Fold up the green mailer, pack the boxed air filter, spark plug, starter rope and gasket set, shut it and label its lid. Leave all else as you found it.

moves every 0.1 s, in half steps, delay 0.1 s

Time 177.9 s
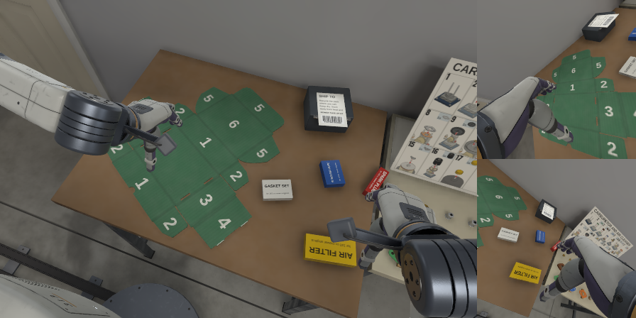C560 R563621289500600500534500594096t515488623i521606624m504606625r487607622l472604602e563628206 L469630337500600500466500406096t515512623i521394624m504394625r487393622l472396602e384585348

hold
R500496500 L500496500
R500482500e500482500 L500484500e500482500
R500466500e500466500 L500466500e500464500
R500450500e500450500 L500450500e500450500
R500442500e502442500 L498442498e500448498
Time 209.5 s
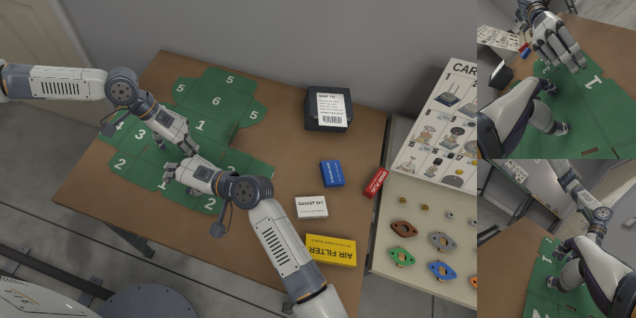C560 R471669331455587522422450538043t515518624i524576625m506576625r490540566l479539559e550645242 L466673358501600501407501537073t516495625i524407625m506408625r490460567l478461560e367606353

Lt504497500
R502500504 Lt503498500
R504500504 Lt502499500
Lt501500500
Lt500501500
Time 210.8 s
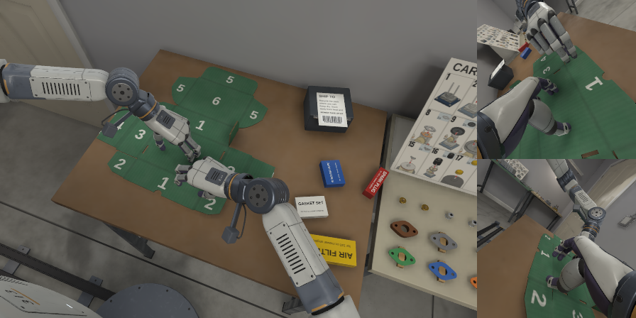C560 R482665327459589522421454541043t515518624i524576625m506576625r490540566l479539559e555638235 L466673358501600500407501537076t517497625i524407625m506404625r490460567l478461560e367605353

R564518475495504492500 Lt497506499
R539526485 Lt496506499m501499501
R518516497498500498500
Lt496507499m501500501
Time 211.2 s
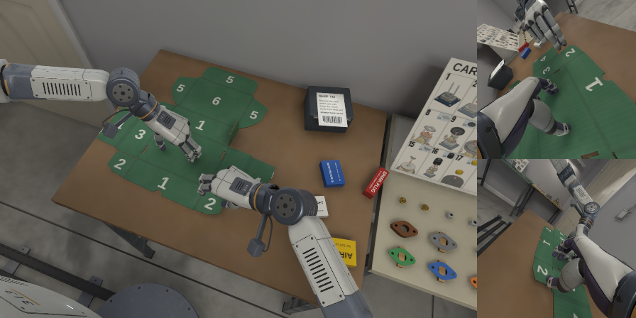C560 R495665321464591520420459544043t515518624i524576625m506576625r490540566l479539559e559630227 L467673357500600500407500537077t517498625i524407625m506404625r490460567l478461560e368605353

hold
Lt495507498m501501500
Lt495508498
Lm501501501
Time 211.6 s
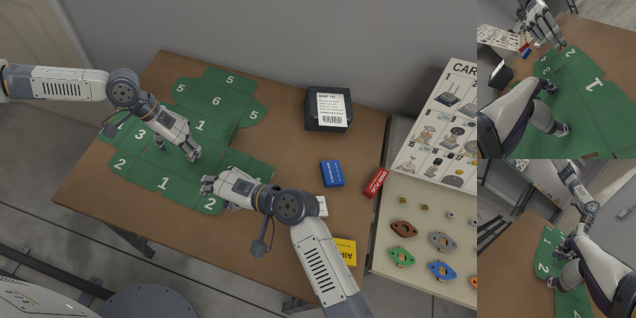C560 R495666321465591520420459545043t515518624i524576625m506576625r490540566l479539559e559630227 L467673357501600500407501536078t516499624i524407625m506405625r490460567l478461560e368606353

R496502504 Lm501502501
hold
hold
Lt495506499m501503501
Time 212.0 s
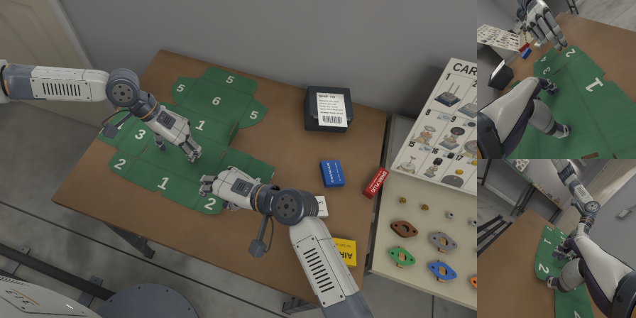C560 R495666321465591520420459545043t515518624i524576625m506576625r490540566l479539559e559631227 L467673357501600500407501536078t516499624i524407625m506405625r490460567l478461560e367606353

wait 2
R500512504 Lt495505499
R500524504 Lt495504499m501504501
R500532504
R498528504
R491518509 Lt495503500
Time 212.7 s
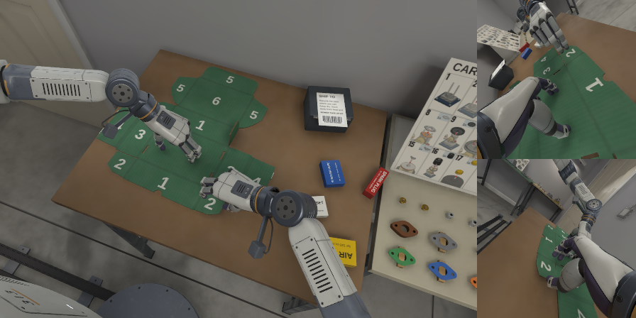C560 R495670321465591520420459545043t515518624i524576625m506576625r490540566l479539559e558632227 L467673357502600500407501536078t516499624i524407625m506405625r490460567l478461560e367606353

R481508514 Lt495502500m500505501
R483506511
R489504509t500501501 Lt496501500
R494490506500500502500 Lt496500500m501505501
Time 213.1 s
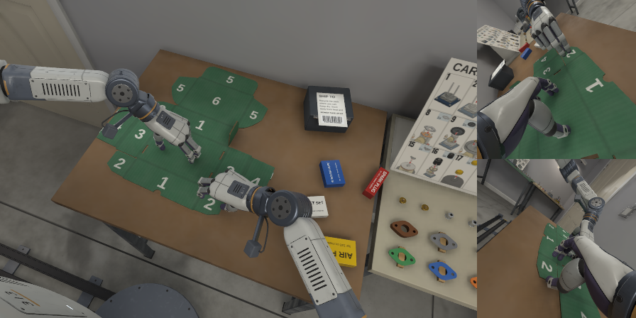C560 R493671322465592520420460545045t515516624i524576625m506576625r490540566l479539559e557634228 L467673357502600500407502536078t515500624i524407625m506406625r490460567l478461560e367606353

R492472507502500504500t500503501
R489456509502500506500
R483454511502500506500
R477458516502500506500t501506499
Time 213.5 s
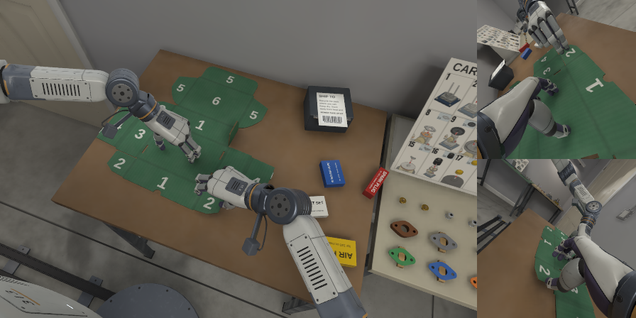C560 R491665322463591521421458544047t514513625i524576625m506576625r490540566l479539559e558632229 L467673357502600500407501536078t515500624i524407625m506406625r490460567l478461560e367606353

R469462518502500506500t501508499 Lt496499500
R464468521502500506500t501509499e498502526
R467476519502500506500t500503499
R498492506t499499500
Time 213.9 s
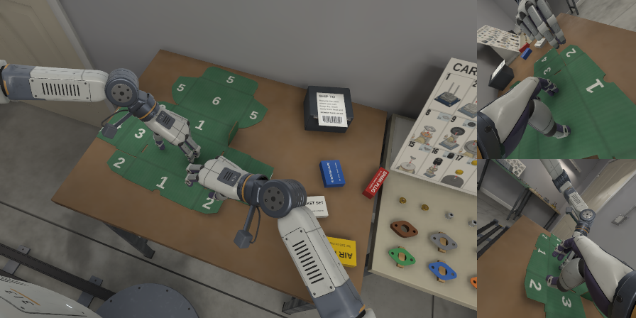C560 R486658325461589522422455544041t516520624i524576625m506576625r490540566l479539559e558633232 L466673357502600500407502536079t515500624i524407625m506407625r490460567l478461560e367606353

R533508489t499497500
R558518477 Lt497498501
R558522477
R547538484 Lt497497501
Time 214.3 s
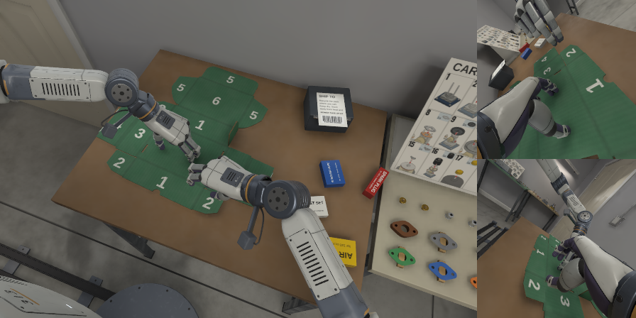C560 R491658322459588523423453543043t515518624i524576625m506576625r490540566l479539559e559630227 L467673357502600500407502536079t515500624i524407625m506407625r490460567l478461560e367606353

R529554492
R508556499
R491548507 Lt498497500
R473526516
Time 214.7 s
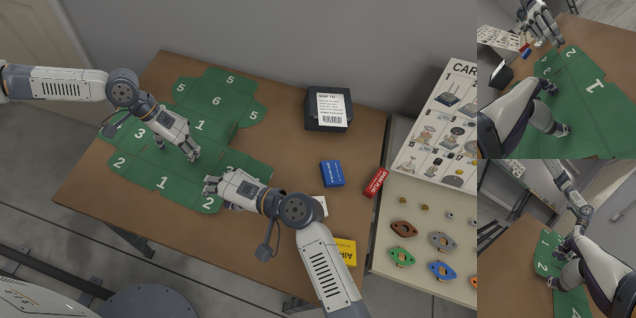C560 R496667320459588523423453543043t515518624i524576625m506576625r490540566l479539559e557633224 L467673357501600500407501536078t515500625i524407625m506407625r490460567l478461560e367606353

R464504521
R462480523
R462468521t500505500e504496530 Lt498496500
R462462523t500510500e503498532
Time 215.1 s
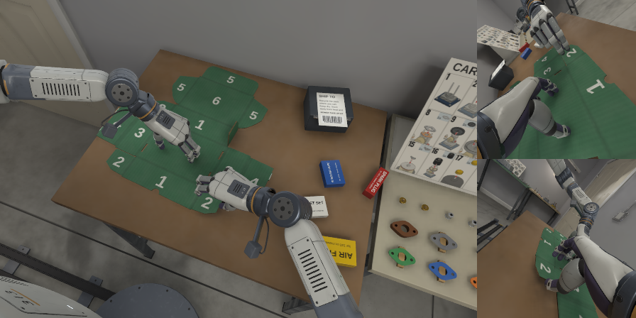C560 R491668323459589523423454543051t515510624i524576625m506576625r490540566l479539559e557635228 L466673358502600500407501537079t514502624i524407625m507409625r490460567l478461560e367606353

R458466523t499513500e499502534 Lt501492501m500500502
R452474526502500504500t499516499e491514535 Lt503491501m500498502
R448486528504500506500t499518499e487520535 Lt505490501m500496502
R446500530505500508500t498520499 Lm501492502
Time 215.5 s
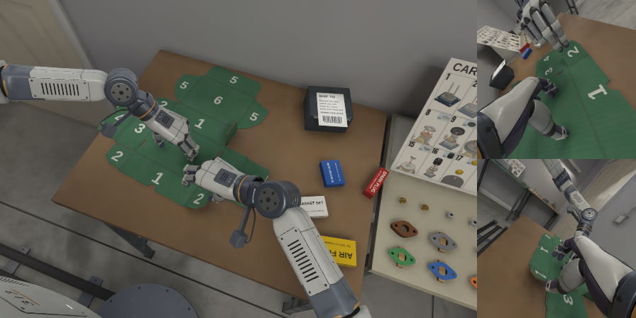C560 R483660326460589523423454544053t517508624i524576625m506576625r490540566l479539559e557635235 L466673358502600501407502537077t510503623i524407625m506416625r490460567l478461560e366606353

R444514530t497520499 Lt507490502m501489502
R446532530t496519498 Lm501486501
R452538528t497511498 Lt508491501m501485501
R467540519t499504499 Lt508492501m501485501
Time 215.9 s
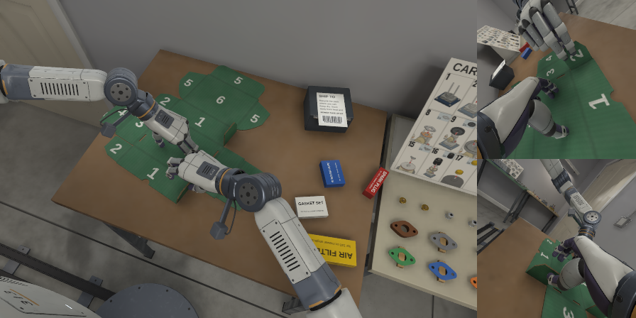C560 R474662330458588524424452543035t515526624i524576625m506576625r490540566l479539559e553639241 L466673358502600501407501537074t511500624i524407625m506415625r490460567l478461560e367606353

R475542512t500499500 Lt508492501m501486501
R487530509500500502500t500496501 Lt509493501m501486501
R494516506t501494502 Lm501486501
Rt501492502
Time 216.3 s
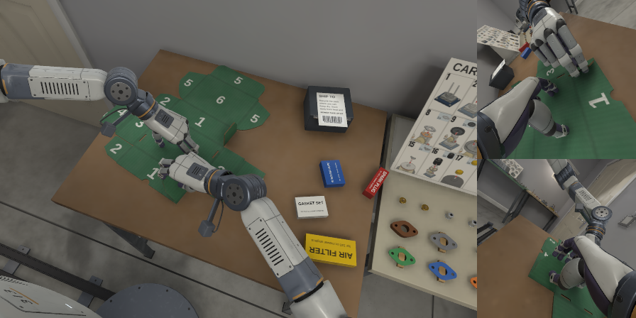C560 R468669333457587524424450543032t513529623i524576625m506576625r490540566l479539559e549645244 L466673359502600501407501537077t512499624i524407625m507407625r490460567l478461560e367606353

Rt501491502 Lm500489500
Rt501491501
R502504502t501491501
Rt501492500 Lt509492502m499495501
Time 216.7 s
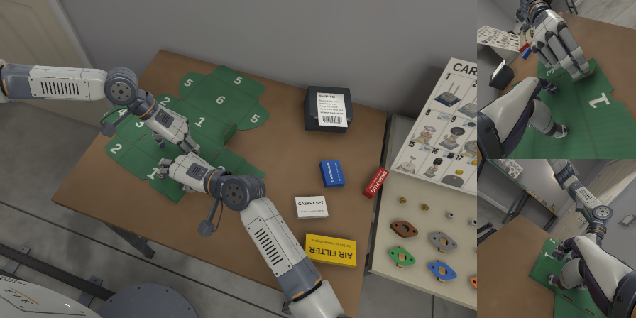C560 R468668333457587524424450543038t515523624i524576625m506576625r490540566l479539559e549645244 L466673359502600501407501537080t512500624i524407625m507402625r490460567l478461560e367606353

R498504504500504500500t501493500 Lm499496501
R491502511500514500500t500493500 Lt510492502m499497501
R483502515500522500500 Lt507495501i500501500
R479500516500524500500 Lt504492501i500504501m500502501r500500498l501500499
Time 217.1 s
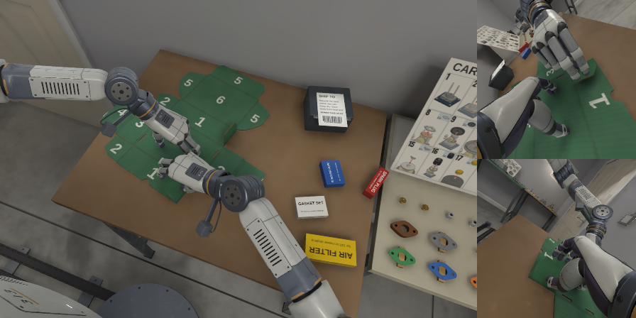C560 R467668334458587526427451547046t515515624i524576625m506576625r490540566l479539559e549645244 L466673358501600501407501538080t512500625i524407625m507403625r490460567l478461560e367606353

R472502520500520502500t500500501 Lt503485501i499507501m500507500r500500497l501500497
R466504525t501501500 Lt504478500i499509501m500510500
R468508525t501503500 Lt504479500r500500497l501500497
R479510518t501504500 Lr500500497l501500497
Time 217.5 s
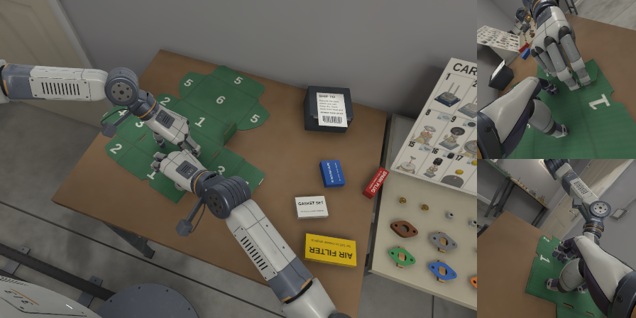C560 R462668337461587531432450554048t515513625i524576625m506576625r490540566l479539559e546648247 L466673358501600501407501537074t511498625i523411626m506409625r490460564l479461557e367606353

Rt501504500 Lt504488500i500504500r500500497
Lt503494501i500501500m500501500r500500497l500500498
Rt501503500 Lt503498501i501500500m500499500r500500497l500500498
Lt503501501i501498500m500498500r500499498l500499498
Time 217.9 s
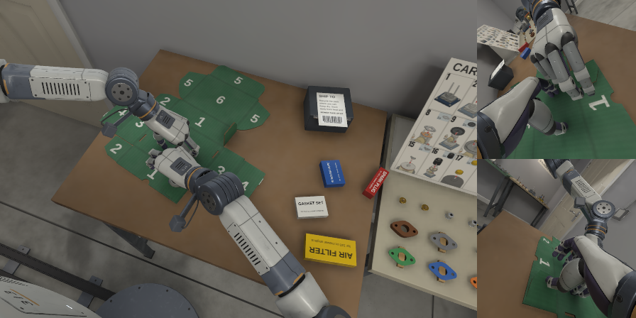C560 R460668339461587531432451554044t515517624i524576625m506576625r490540566l479539559e546648248 L466673358501600501407501537066t512493624i523412626m506412625r490460561l479461554e367605353

Lt503502500m500497500l500499499
R498506504500500500500t500504500i500495500m500496500 Lt503496500i500505500m500500501r500498501l500499501
R504494502498498498500 Lt503487499i500510499m500505500
R508480499496496494500i500495500m500496500 Lt504476498i500515499m500511499r499499500
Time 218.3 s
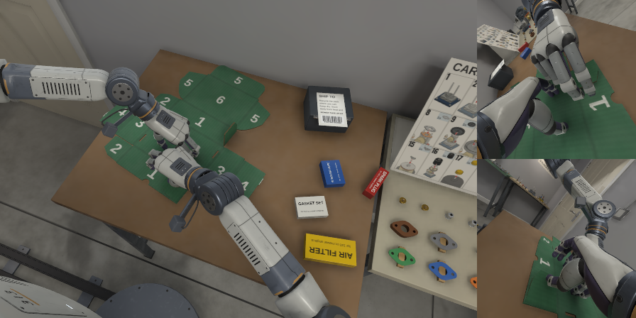C560 R460668338462587530432451554036t516521624i524572625m506573625r490540566l479539559e546648248 L466673358501600500407501537066t512493624i523414626m506411625r490458560l479460554e367605353

R516470495493496485500t500503500i500495500m500496500 Lt504470496i499516498m500514498r499499498l500499499
R521472490490496475500t499503500i500496500m500496500 Lt504468495i499515498m500513498l500499498
R527482488488498469500t499503500i500495500m500496500 Lt504469494i499514498m500511498r500499497
R529488486485498467500t500503500i500495500m500496500 Lt504473494i500509499m500509499l500500498
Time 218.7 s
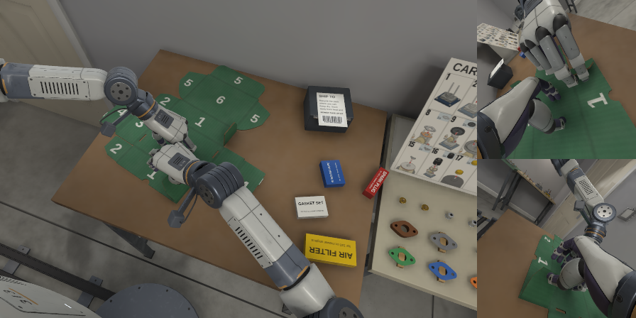C560 R464663336474594524424465555028t515525624i524567625m506568625r490540566l479539559e549642252 L465673358500600501407499537031t513476623i522433623m506427623r490457558l478459552e367605353

R529494486485498465500t500504500i500495500m500496500 Lt503485497i500502500
R527498484487498465500i500495500m500496500 Lt500504502i501495502m500501501
R519502484489498467500t500504500i500495500m500496500 Lt499524506i502482504m500489504r500502507l501502506
R517504489492498471500t500504500i500495500m500496500 Lt499525505i503479504m500487504
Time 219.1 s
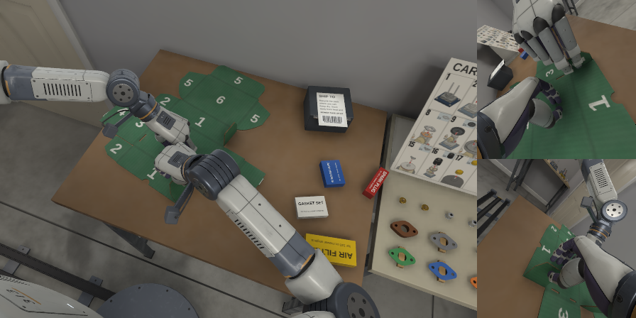C560 R470662333493598517419485556019t515528624i524561625m506564625r490540566l479539559e550638257 L466674358502600500407502537009t516460620i522439622m506433622r490457556l478459551e367606353

R512504495t500504500i500495500m500496500 Lt499528505i503478504m500487504
Rt500504500i500495500m500496500 Lt499526503i502482502m500490503
R502502504t500504500i500495500m500496500 L502502504500500500500t498525502m500492502r500500502l500500502
Rt500504500i500495500m500496500 L500504504t498524502r500500502
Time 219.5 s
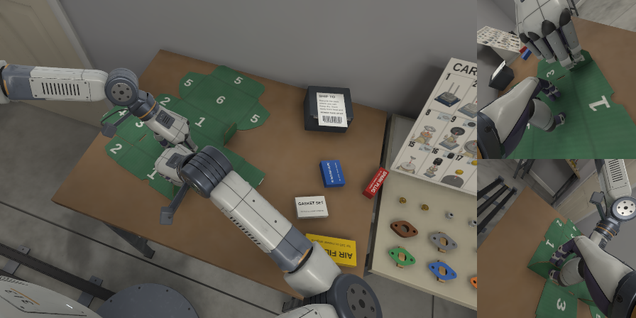C560 R472662331503599514417495556009t515533624i524555626m506559625r490540566l479539559e550636260 L467673357502600500407502537040t516475623i525418626m506423625r490459563l479461557e367606353

Rt500504500i500496500m500496500 Lt498519500i499504500r500500502l500500502
Rt500504500m500496500 Li499509500m500503500
Rt500501500m500496500 Lt499504500i499509500m500506499
Rt500503499i499497499m500499500 Lt500493501m500508499
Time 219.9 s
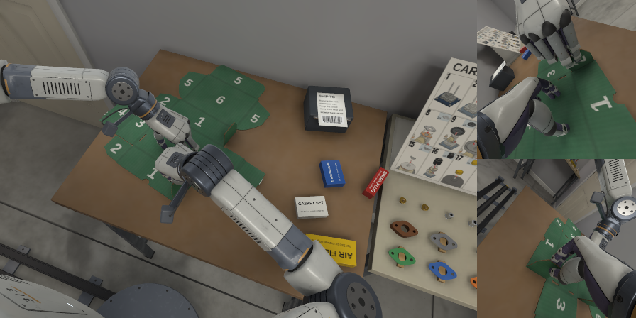C560 R472662332503599514417495556002t515536625i524552626m506554625r490540566l479539559e550636260 L467673358503600500407502537063t514497624i524420626m506418626r490459565l478461559e367606353

Rt501514495i498492497m500496497r500500498l500500498 Lt501487501m500507499
R500502500t502524490i496488494m499491494r500500497 Lt501484500m500502500r500501501
R502502496500500494500t503528487i496486493m499489493r500500497l501500497 L496516498t501483500
R505500490501500488500t503526488m499490494r500500497 L492532495498498502500t501484499m500499500
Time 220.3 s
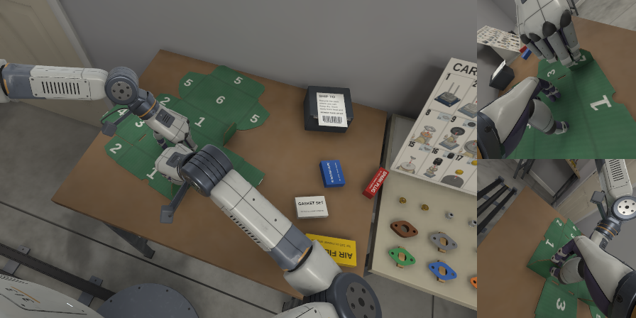C560 R472663331503599514417495556000t515538624i523551625m505552624r490540564l479539558e550636260 L466673358502600500407502537052t514491625i524423626m506425626r490460566l478461559e367606353

R507500489501500488500i496486494r500500497l501501497 L492536495t501484499
R507502489r500500497 Lt502484498
R508504495m501491495r500500497l500500498 L494526496t503483498i500501500
R510504497i501484493r500500497l500500498 L496514496t503482498i500502500
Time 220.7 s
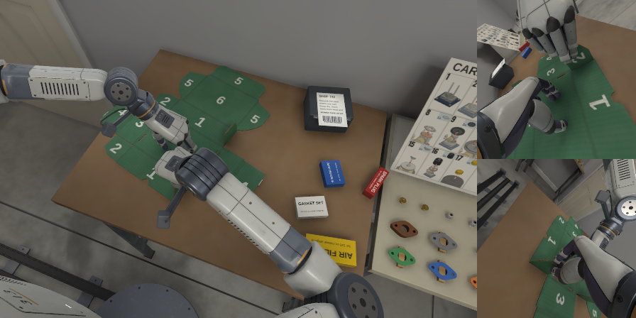C560 R473663329510598515417500556000t513539623i517551625m504551624r490540561l479540555e551635260 L466673358501600501407501536050t513488624i524422626m506424625r490460566l478461559e367606353

R508506499 L496500496t503484498
L496486496i500503500m501501500
Ri497485493m500492496r500501498l500501498 L482474526497498492500t500504501e472496496
L463466565494494480500t499510502e449510490
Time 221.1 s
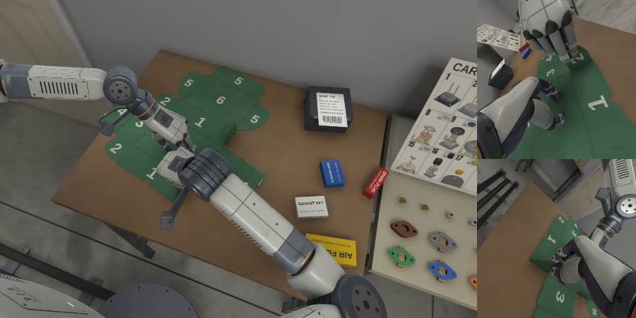C560 R474663329509598515417499556000t515538624i524550625m505551623r491540558l479540553e551635259 L465672358501600499407501536031t516471622i524425626m506424625r490460566l478461559e366606353

R508506495500496498500 L445470597490492473500t499511502i500499500e436528483
R517506493498490498500t502526488i495486494r499502499l500501499 L438474605489492469500e444536482
R529506490498486498500 L440474605489492469500
R535506489500486500500 L442474601489492469500
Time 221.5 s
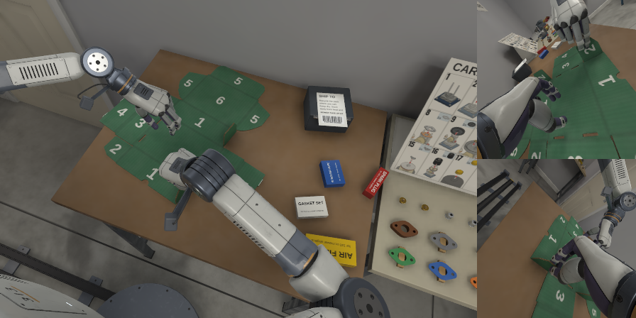C560 R477663328509598515414500552000t514539624i519551626m505551623r490542556l478542551e553633257 L454665377522597493407523530043t515482625i524424626m507424625r490460566l478461559e354611350

R535504489500486500500i500483492r500501500 L447494592490492471500
R533504489500486500500 L454522580492492475500
R531504491498486498500t502526488m501494497 L470532553495494482500
R533504491498486500500i495486494 L486518525
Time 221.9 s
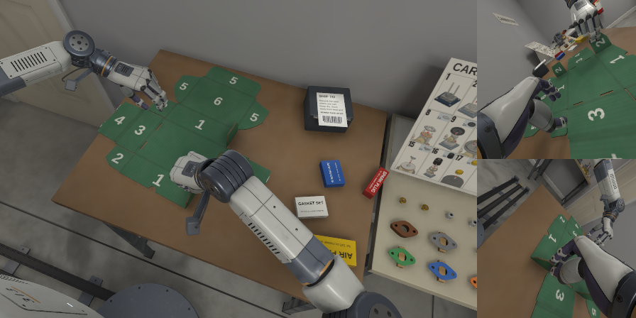C560 R482663326507598516410499544000t517538624i525550625m505550623r490543556l478542551e556631252 L446666392538592489411539524043t515482625i524424626m507425625r490460566l478461559e353618348

R533504491498486500500
R535504489500486500500
R524504494500488498500i499484492m499492496
R514502497 L500502500
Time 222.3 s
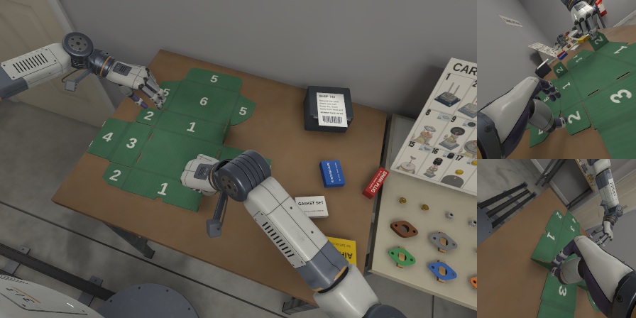C560 R488663324506598517407500536000t514538624i519551626m507551624r490543556l478542551e558628248 L445667393539591489412541524043t515482625i524424626m507425625r490460566l478461559e354620347

hold
Ri496487494
hold
R500504500500502500500
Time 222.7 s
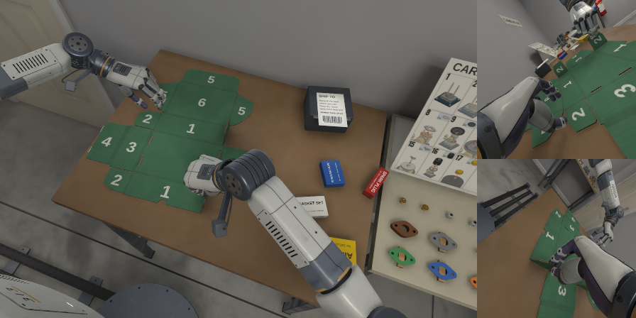C560 R489663324506598517406500534000t515538624i523550625m507551624r490543556l478542551e559627247 L445667393539591489412541524043t515482625i524424626m507425625r490460566l478461559e354620347

R504504502500506500500
R508504501500512500500
R510504501500514500500
R510502501500514500500
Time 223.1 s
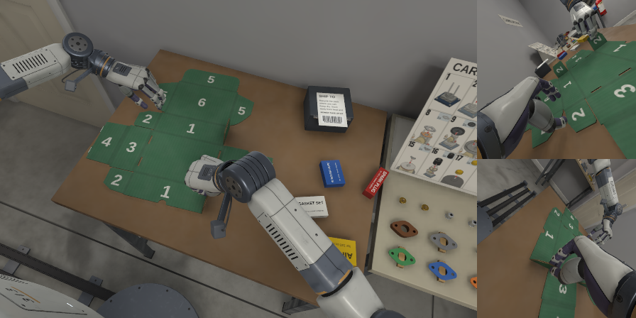C560 R490663324507598516408500539000t514538624i523550625m507552624r490543556l478542551e559627246 L445667393539591489412541524043t515482625i524424626m507425625r490460566l478461559e354620347

hold
R504502502
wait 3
Rt502518493i498491496m499494497
Rt500504499i500498500m500498500
Rt500498500i500502500m500501500
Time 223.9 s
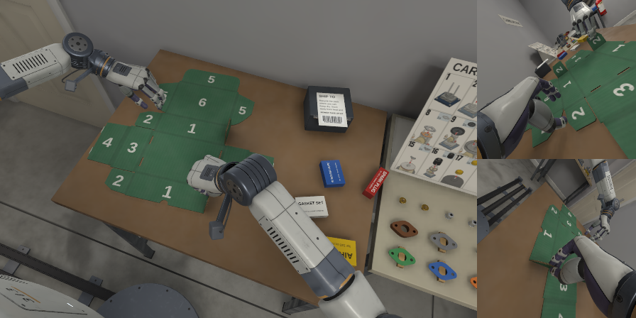C560 R491663324507598516410500543000t514538624i523550625m507552624r490543556l478542551e559627245 L445667393539591489412541524043t515482625i524424626m507425625r490460566l478461559e354620347

Rt500497500i500506501m500504500
Rt500495499i500508499m500507500r500500501l500500501
Rt501482500i502524500m500518501r500499502l500498503
Rt501471500i500532498m500529501r500498506l501497504
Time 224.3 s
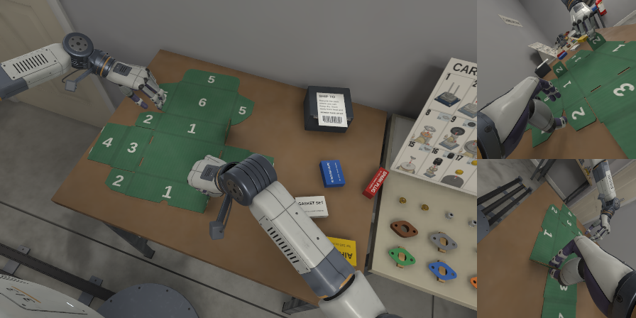C560 R491663324508598516410500543006t514534624i522553626m507556624r490543556l478542551e559627245 L445667393539591489412541524043t515482625i524424626m507425625r490460566l478461559e354620347

Rt501474500i500529499m499524501r500499504l500499504
Rt500485500i500518500m499518501l500500503
Rm499508500r500500502l500500502
Rt500499500
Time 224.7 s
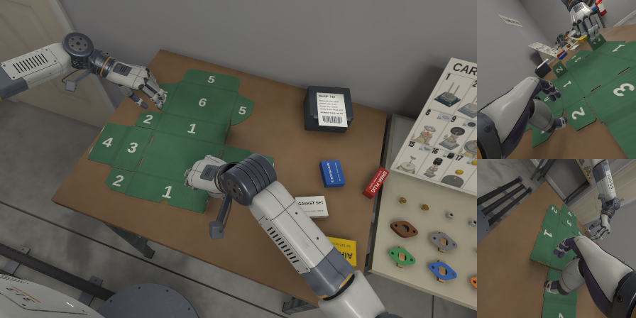C560 R491663324508598516410500543065t515505624i523587625m507585625r490541561l478540555e559627245 L445667393539591489412541524043t515482625i524424626m507425625r490460566l478461559e354620347

Rr500500502l501500502
Rm500501500r500500502
Rr500500502l500500502
R500496500r500500502
R498484498l500500501
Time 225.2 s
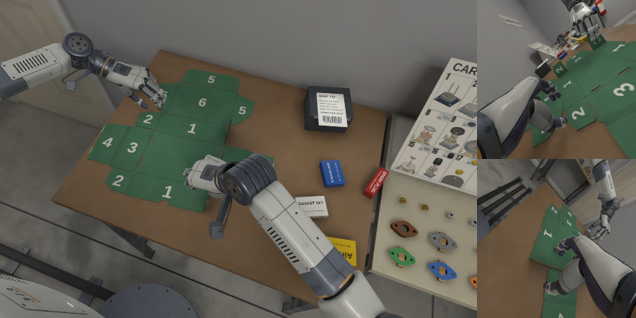C560 R491663325508598516410500543070t515505624i524590626m506589625r490541565l478539558e559627245 L445667393539591489412541524043t515482625i524424626m507425625r490460566l478461559e354620347

R498470496r500499501l501500501
R498462494
R492462505498498500500
R477468536492492503500
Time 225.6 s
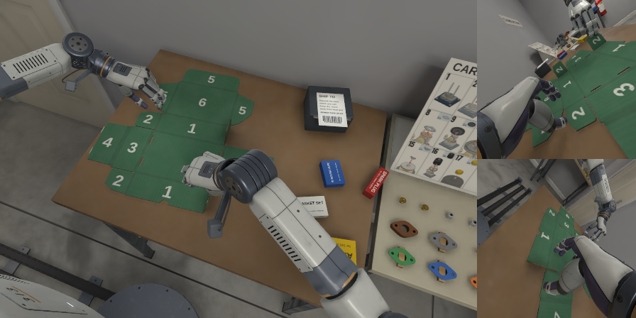C560 R490657324508598516410500543070t515505624i524590626m506589625r490540566l479539559e560625246 L445667393539591489412541524043t515482625i524424626m507425625r490460566l478461559e354620347

R460478571488486505500
R449494590485482507500
R449514590487482507500
R452538582486482505500
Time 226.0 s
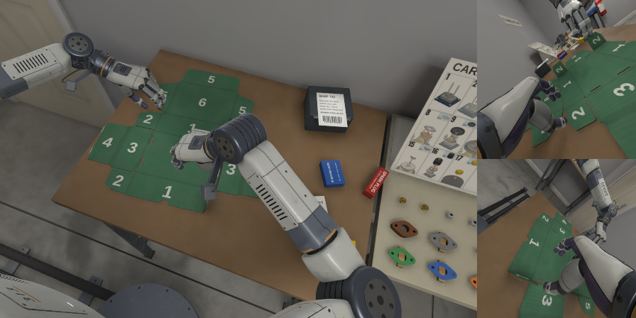C560 R483654337503600508406500535070t515505624i524590626m506589625r490540566l479539559e554627262 L445667393539591489412541524043t515482625i524424626m507425625r490460566l478461559e354620347

R458556572488484505500
R468576557490486505500
R479576540494490502500
R489552519
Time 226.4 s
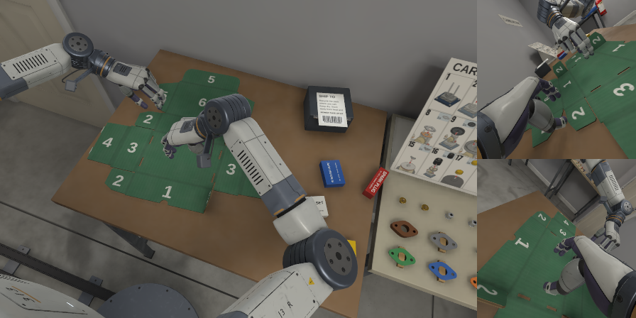C560 R475668350499600500403499524070t515505624i524590626m506589625r490540566l479539559e540633279 L445667393539591489412541524043t515482625i524424626m507425625r490460566l478461559e354620347

R496518506
hold
hold
hold
